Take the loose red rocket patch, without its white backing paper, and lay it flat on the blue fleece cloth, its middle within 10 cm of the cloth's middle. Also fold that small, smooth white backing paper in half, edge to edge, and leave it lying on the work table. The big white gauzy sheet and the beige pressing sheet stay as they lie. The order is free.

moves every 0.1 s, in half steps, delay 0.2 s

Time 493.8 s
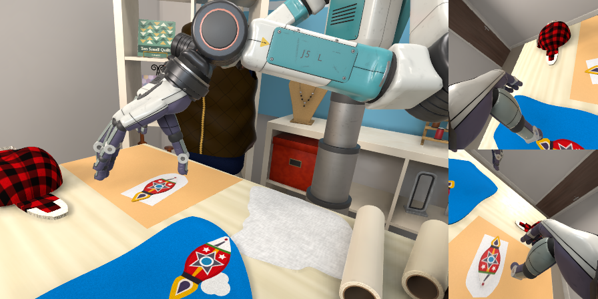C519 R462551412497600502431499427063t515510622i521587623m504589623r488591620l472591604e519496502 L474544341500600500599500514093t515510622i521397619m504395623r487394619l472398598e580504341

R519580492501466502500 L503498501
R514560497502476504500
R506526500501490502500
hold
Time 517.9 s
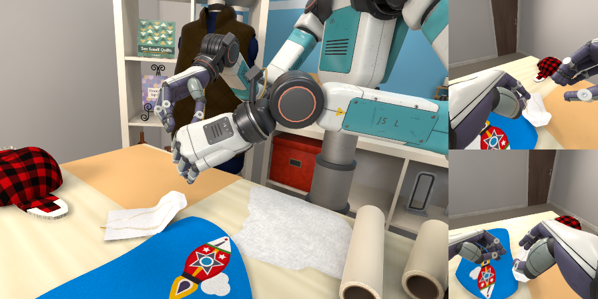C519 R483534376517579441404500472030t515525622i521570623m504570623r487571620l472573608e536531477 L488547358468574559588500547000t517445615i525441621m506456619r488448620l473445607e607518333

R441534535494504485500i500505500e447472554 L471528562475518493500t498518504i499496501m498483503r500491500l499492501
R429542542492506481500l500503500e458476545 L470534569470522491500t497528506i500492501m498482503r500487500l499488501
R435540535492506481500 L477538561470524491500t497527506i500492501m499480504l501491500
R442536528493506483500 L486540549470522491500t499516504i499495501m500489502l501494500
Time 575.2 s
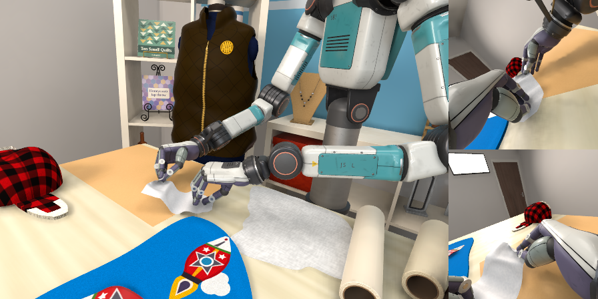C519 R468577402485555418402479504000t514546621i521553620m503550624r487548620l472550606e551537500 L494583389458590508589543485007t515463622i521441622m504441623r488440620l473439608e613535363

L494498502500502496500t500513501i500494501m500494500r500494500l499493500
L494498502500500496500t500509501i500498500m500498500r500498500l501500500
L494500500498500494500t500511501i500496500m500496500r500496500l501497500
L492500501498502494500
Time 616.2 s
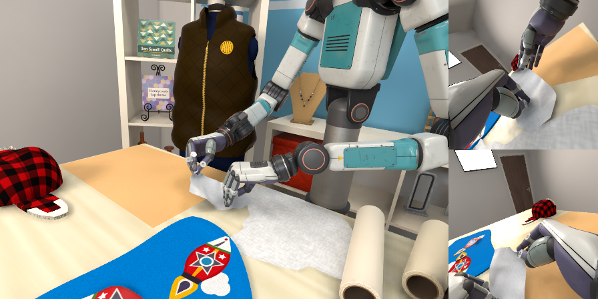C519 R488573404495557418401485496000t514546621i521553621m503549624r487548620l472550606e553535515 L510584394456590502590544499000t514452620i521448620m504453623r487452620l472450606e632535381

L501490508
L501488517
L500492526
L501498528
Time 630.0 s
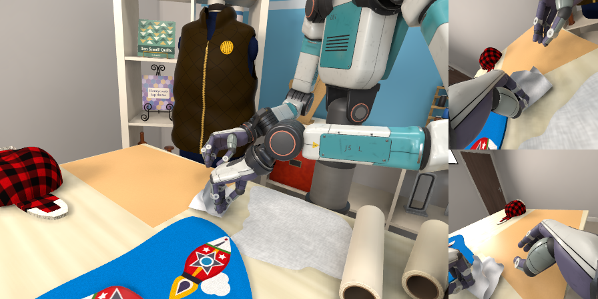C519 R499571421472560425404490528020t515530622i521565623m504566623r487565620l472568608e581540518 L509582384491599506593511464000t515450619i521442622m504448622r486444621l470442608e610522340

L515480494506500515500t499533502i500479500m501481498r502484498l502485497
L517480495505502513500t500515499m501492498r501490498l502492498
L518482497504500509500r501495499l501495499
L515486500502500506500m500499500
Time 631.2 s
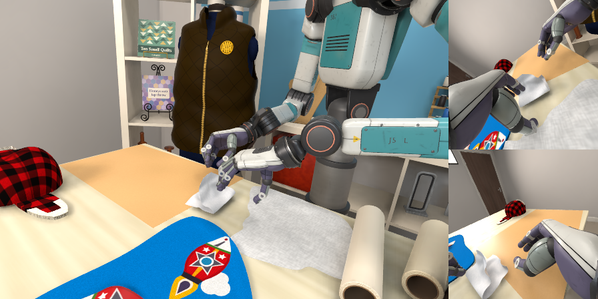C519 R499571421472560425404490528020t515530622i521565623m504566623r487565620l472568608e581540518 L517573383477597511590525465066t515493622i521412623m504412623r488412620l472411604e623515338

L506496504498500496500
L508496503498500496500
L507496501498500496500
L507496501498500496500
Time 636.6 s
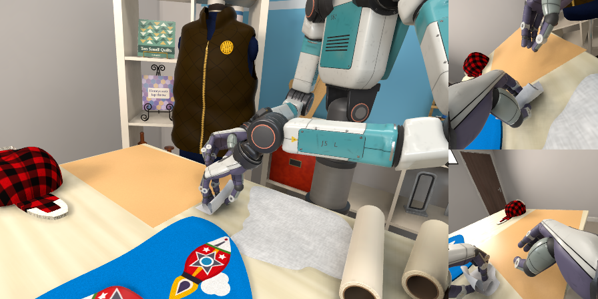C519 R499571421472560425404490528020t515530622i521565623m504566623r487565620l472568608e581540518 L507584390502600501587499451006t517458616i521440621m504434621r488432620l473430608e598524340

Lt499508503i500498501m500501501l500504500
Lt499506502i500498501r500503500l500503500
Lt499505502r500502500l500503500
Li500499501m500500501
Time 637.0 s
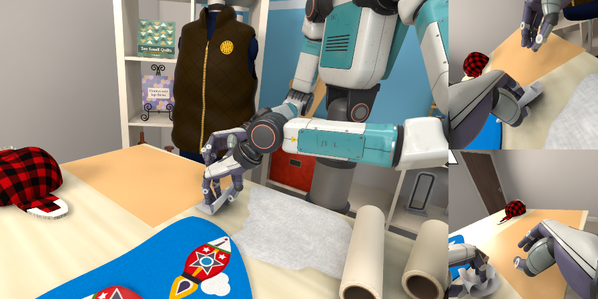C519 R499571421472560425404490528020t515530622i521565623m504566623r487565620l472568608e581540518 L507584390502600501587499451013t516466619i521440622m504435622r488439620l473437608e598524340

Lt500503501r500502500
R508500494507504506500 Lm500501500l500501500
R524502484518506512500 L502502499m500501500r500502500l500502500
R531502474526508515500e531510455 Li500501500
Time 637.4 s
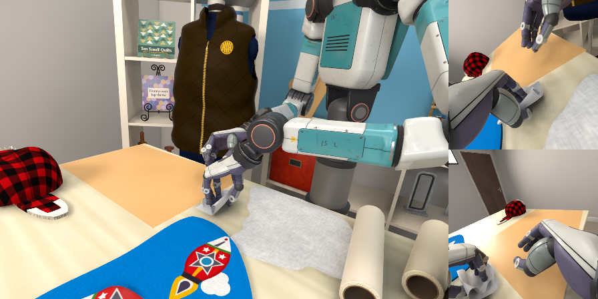C519 R499571421472561426405489528020t515530622i521565623m504566623r487565620l472568608e582540517 L506584390502600501587499451018t515470621i521438623m504436622r488441620l473439608e598524340

R527504472528510516500e528510447
R520506470527510517500e525510444
R515508468527510517500e518508443
R509510464527510517500 Lr500501500
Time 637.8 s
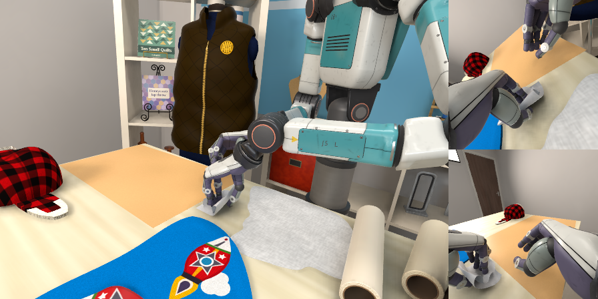C519 R505572416459569440409473530020t515530622i521565623m504566623r487566620l472568608e589542507 L507584390502600501587499451017t516471621i521439622m504437622r488442620l473441608e598524340

R503514460523512514500
R496520458522514512500
R495522461522512512500
R496524469517508510500
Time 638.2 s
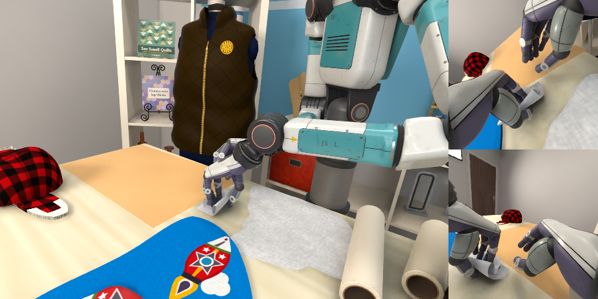C519 R506575408446573458416456531020t515530622i521565623m504566623r487566620l472568608e590543492 L507584390502600501587499451017t516471621i521439622m504437622r488443620l473441608e598524340

R495526483e477500475
R497526493e472500496
R499520498e476500504
R501512502e486500503
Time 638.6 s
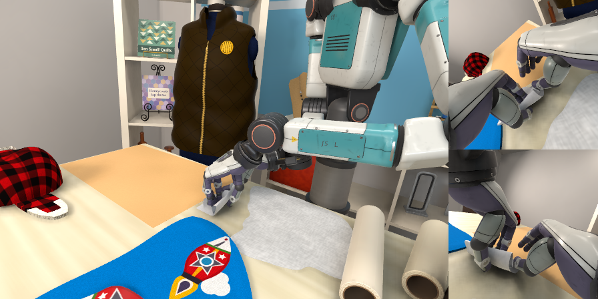C519 R504581403440573468420448531020t515530622i521565623m504566623r487566620l472568608e585543485 L507584390502600501587499451017t516471621i521439622m504437622r488443620l473441608e598523340

Re494502502
Rt499497501 L500498500
Rt498496501 L500494500m500500501
Rt498495501 L500492500t499503501i500496501m500497501r499496500l499497500
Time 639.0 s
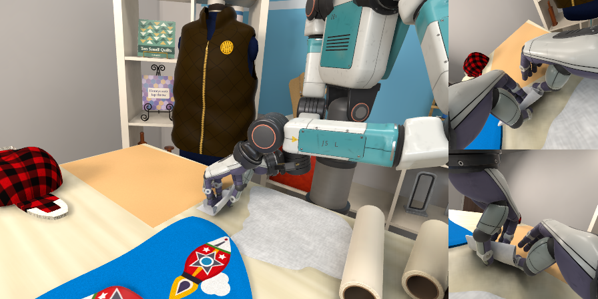C519 R505583403440573468420448531017t516533621i521565623m504566623r487566620l472568608e583543485 L507584390502600501587499451017t516471621i521439622m504437622r488443620l473441608e598523340

R500504500 L502492499499500498500t499512502i500485502m500487502r499486501l498484500
Rt497494502 L504494498498500496500t499521501i500475501m500479501r500475501l499473498
L505496496498500496500t500522500i500476499m500477499r501474500
Rt497493502 L507498495498502496500t500514499l502487497
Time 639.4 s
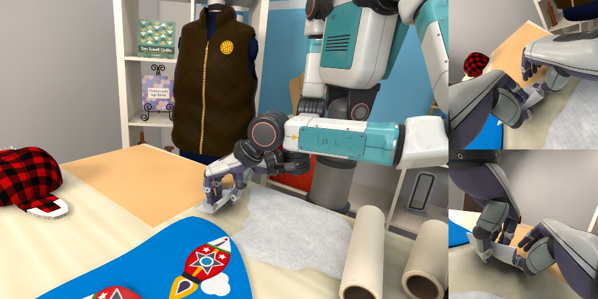C519 R505583403440573468420448531017t516533621i521565623m504566623r487566620l472568608e583543485 L507583390503600500587498451032t515477623i521430624m504430624r487435620l471432608e598523340

Rt497492502 L507498495497502497500m500492499r500488498l501491497
L506498498r500494499
Rt497491502 L504498498498500496500
hold
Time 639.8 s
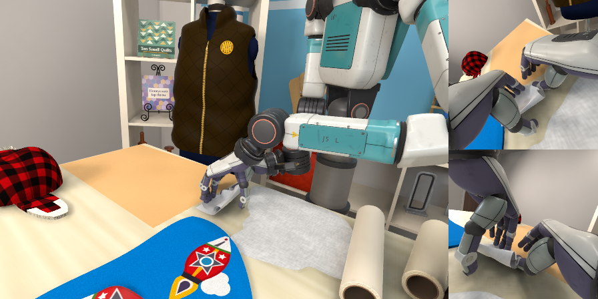C519 R505583403440573468420448531017t516533621i521565623m504566623r487566620l472568608e583543485 L509582389505600498587495450069t515494622i521411623m504410623r488411620l472412604e598522339

Rt496490502
hold
Rt496489502
hold
Rt496489503
Rt496488503
R501506502 L502502499
L502506499500502500500
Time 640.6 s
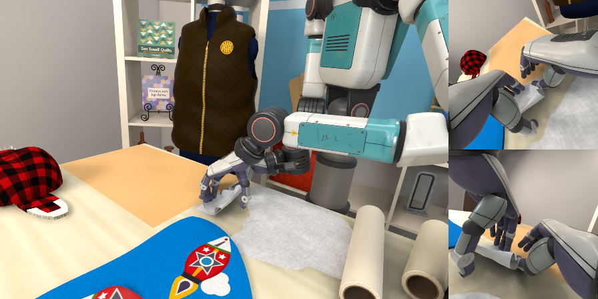C519 R504582403440573468420448531018t515532622i521565623m504566623r487566620l472568608e583543485 L509582388507600498587493450069t515495622i521410623m504410623r488409619l472409603e598522339

Rt497487502 L505506496
L508504494
L511502491
L513500490
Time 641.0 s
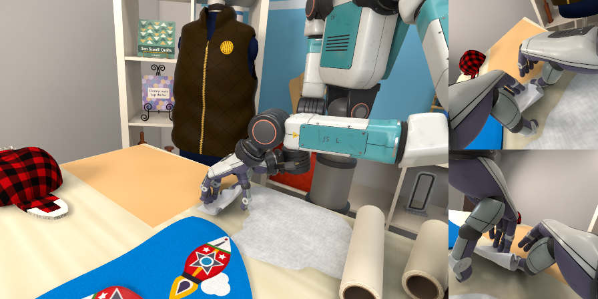C519 R504582403440573468420448531019t515531622i521565623m504566623r487566620l472568608e583543485 L510583388507600498586493450069t515495622i521410623m504410623r488409619l472409603e598522338

Rt496487502 L515500489
Rt496486502 L516498487
L513498488
hold
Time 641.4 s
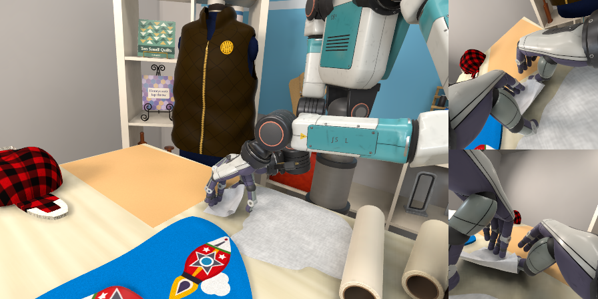C519 R504582403440573468420448531019t515531622i521565623m504566623r487566620l472568608e583543485 L513583386507600498586493450070t515495622i521410623m504409623r488409619l472409603e600520337

Rt496486502
hold
Rt496486502
L493500505
Rt496485502 L486498512
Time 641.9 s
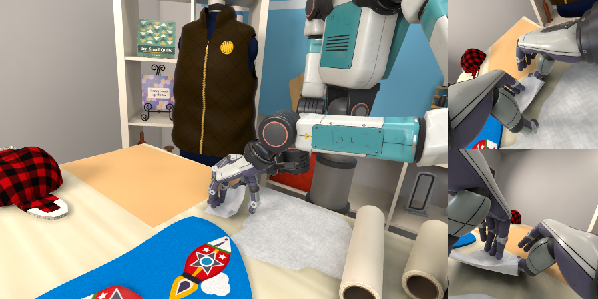C519 R504582403440573468420448531019t515531622i521565623m504566623r487566620l472568608e583543485 L514583385507600498586493450069t515495622i521410623m504410623r488409619l472409603e602519335

L478498515500498500500
L478498515
R503504501 L483498511
R503498501 L493498505
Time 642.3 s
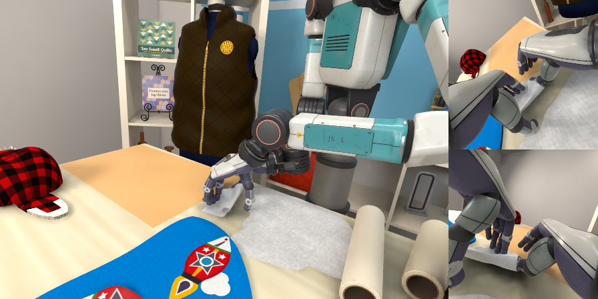C519 R504582403440573468420448531020t515531622i521565623m504566623r487566620l472568608e583543485 L510583388507600498587493450069t515495622i521410623m504410623r488409619l472409603e598522338

R506494510
R512494525
R514494535499496498500t497492501 L500488500502504499500
R513490538498490496500t497496501 L497472499504510500500
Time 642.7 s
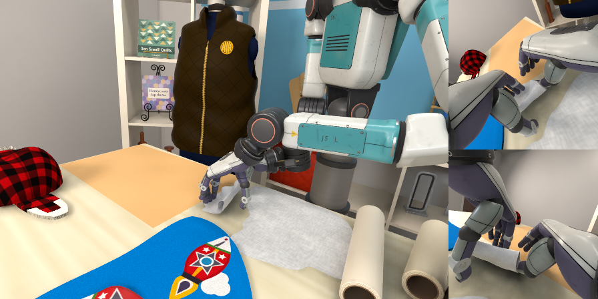C519 R505581405440573468420448531028t514522623i521565623m504566623r487566620l472568608e585543488 L509582388507600498587493450069t515495622i521410623m504410623r488409619l472409603e598522339

R513486538496486495500t498499500 L495458498503510503500
R515480537497486497500t501506499 L495448498503504501500
R517474536497486497500t503510498 L496444500
R518470534496484495500t503510498 L496444500e492490490
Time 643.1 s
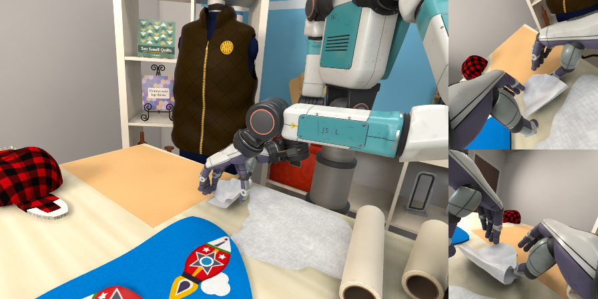C519 R508578413445574461416451524030t512520624i521565623m504566623r487566620l472568608e587543501 L508574388506600500584495446069t515495622i521410623m504410623r488409619l472409603e596518335

R514476524497488497500 L497458499
L498482501
L500496500
hold
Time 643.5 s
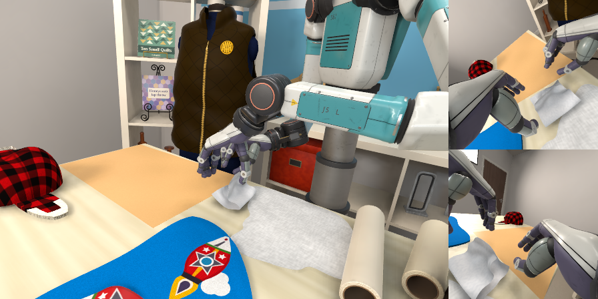C519 R511573418451574455413454518021t515529622i521565623m504566623r487566620l472568608e588542511 L507565388506600500584495446069t515495622i521410623m504410623r488409619l472409603e594517333

hold
hold
hold
hold
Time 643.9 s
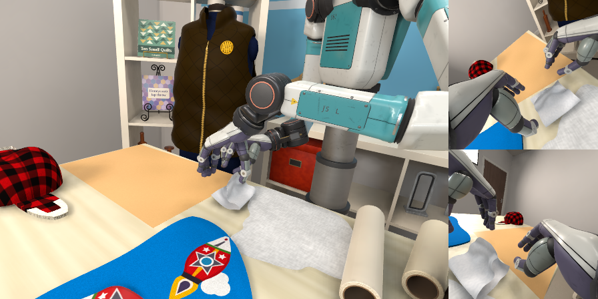C519 R511573418450574455413453519021t515529622i521565623m504566623r487566620l472568608e588542510 L507565388506600500584495446069t515495622i521410623m504410623r488409619l472409603e595517333

hold
hold
hold
hold
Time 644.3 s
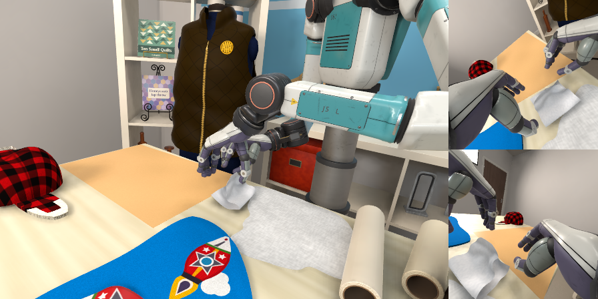C519 R511573418450574455413453519021t515529622i521565623m504566623r487566620l472568608e588542510 L507565388506600500584495446069t515495622i521410623m504410623r488409619l472409603e595517333

hold
R489494511493498494500 L509500516498498501500t500497500i500502500m500502500r500502500l500499500
R480490521485496489500 L517500530499494503500t500494500i500506500m500506500r500506500l500501501
R476488525482494488500 L519500536500492504500t500491500i500509500m500509500r500509500l500505502
R476488525482494488500e474490541 L517500532500494504500t500490500i500510500m500511500r500511500l500508503
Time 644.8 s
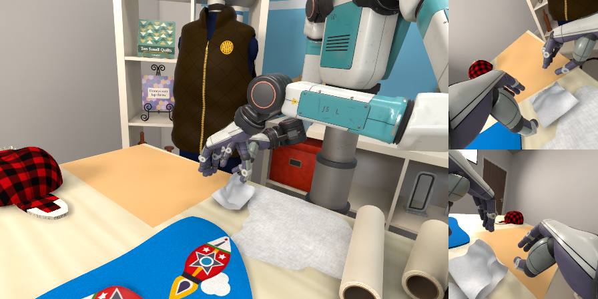C519 R509572420454574451411458520021t515530622i521565623m504566623r487566620l472568608e587541513 L509566391506600500585495447065t515492622i521413623m504412623r488411619l472409603e596518335

R475488523482496488500e473488539 L518504527499496503500t500492500i500511500m500511500r500511500l500510503
R475488523480496489500 L516508524i500511500m500511500r500511500l500510502
R477488522482494488500 L514512523499498498500t500496500i500511500m500511500r500511500l501510502
R477488522482494488500 L511518517t500495500i500511500m500511500r500511500l501511501
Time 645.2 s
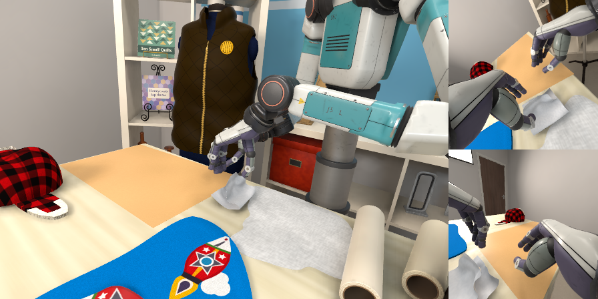C519 R504570424463570439407470521021t515530622i521565623m504566623r487566620l472568608e582538522 L513567398503600500587497451042t515482622i521426623m504425623r488425620l472419607e599522338

R476490525482496488500 L506522508t500494500i500504500m500505500r500505500l500510501
R477492522483496490500 L503524501t500493500i500505500m500505500r500505500l500506500
R486494512491496493500 L504526498t500491500l500503500
L502528499499500498500t500495500
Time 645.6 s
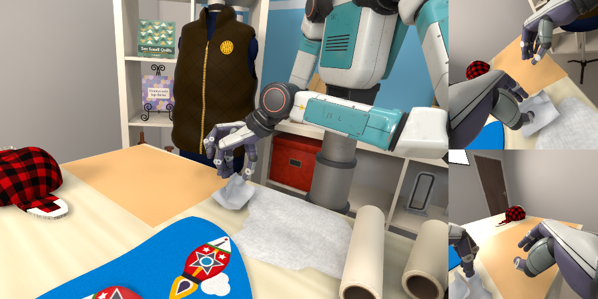C519 R499567429472564429404481521021t515530622i521565623m504566623r487566620l472568608e577535529 L514571400504600499587496451026t515476622i521435623m504435623r488434620l472431608e600524341

R501498502500500500500 L502526499t500494500l500503500
L502522499t500496499i500502500m500502500r500503500l500505500
L502516499t501490497i500506499m500504499r500506500l500508500
R502500499 L502510499t500498500i500501500m500501500r500501500l500501500
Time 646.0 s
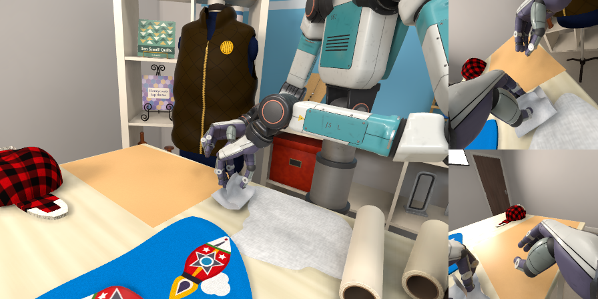C519 R499567430473563428404483520021t515530622i521565623m504566623r487566620l472568608e576535530 L515577400505600499587495451016t515469622i521438623m504437623r488437620l472435608e601525342

L500508500i500498500m500499500r500498500l500498500
L500506500l500496500
hold
hold
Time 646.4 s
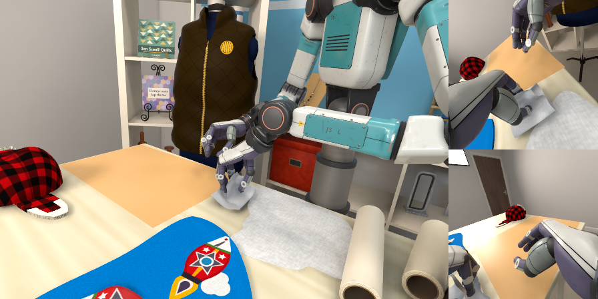C519 R499567430473564428404482520021t515530622i521565623m504566623r487566620l472568608e576535530 L515579399505600499587495451013t515467622i521438623m504438623r488438620l472435608e601525342

Lt500497500i500502500m500502500r500502500l500504500
Lt500494500i500505499m500505500r500506500l500507500
Lt500494500m500505500l500508500
Lt500495500i500505499m500505500r500506500l500508499
Lt500495500i500504499m500505500r500506500l500506499
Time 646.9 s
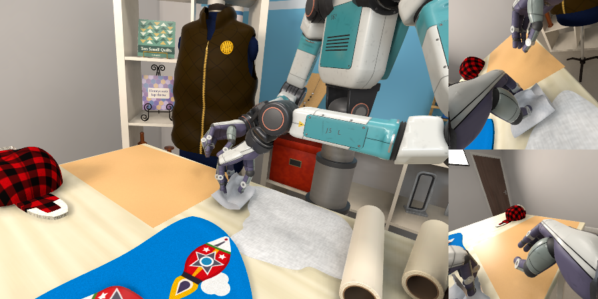C519 R499567430473564428404482520021t515530622i521565623m504566623r487566620l472568608e576535530 L515579399505600499587495451008t515464622i521441622m504441623r488441620l472439608e601525342

Lt500495500i500504499m500505500r500506500l500505499
Lt500495500i500504499m500505500r500506500l500505499
Lt500494499i500504499m500506500r500505500
Lt500494499i500504499m500506500
